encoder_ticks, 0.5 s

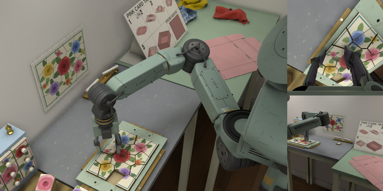R joints 48 107 -85 115 -72 87 118, 651 86 42, 0 0 -100, -78 -63 0, 54. Torso joints 569. Base. Camera 176 680 976, 36 -65 -67, -88 -48 -1
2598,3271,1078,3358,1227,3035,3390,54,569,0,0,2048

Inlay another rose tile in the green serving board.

2598,3270,1076,3358,1226,3034,3390,69,569,0,0,2048
